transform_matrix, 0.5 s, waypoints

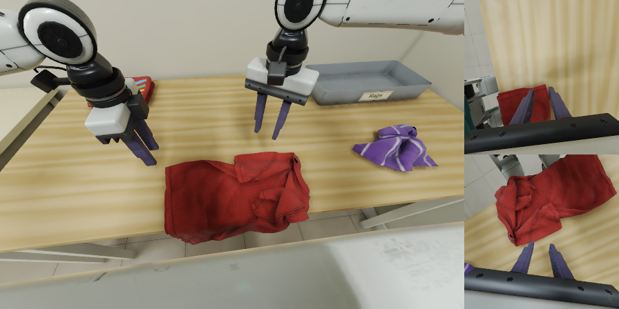R 432 -139 118, 0 0 -100, 60 80 0, 40. L 404 169 100, 0 0 -100, 100 3 0, 38. Base. Head -7 54. Camera 142 -9 428, 58 -7 -81, -12 -99 0
right matrix: -0.802 0.597 -0.003 0.432 0.597 0.802 -0.002 -0.139 0.002 -0.003 -1.000 0.118; gripper: 0.040
left matrix: -0.034 0.999 0.002 0.404 0.999 0.034 -0.002 0.169 -0.003 0.002 -1.000 0.100; gripper: 0.038
base: 0.000 0.000 0.000
head: -0.120 0.949

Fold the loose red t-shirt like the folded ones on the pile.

right matrix: -0.958 0.288 -0.003 0.424 0.288 0.958 0.001 -0.104 0.003 0.000 -1.000 0.087; gripper: 0.037
left matrix: -0.051 0.999 0.002 0.402 0.999 0.051 -0.001 0.156 -0.001 0.002 -1.000 0.074
head: -0.117 0.948
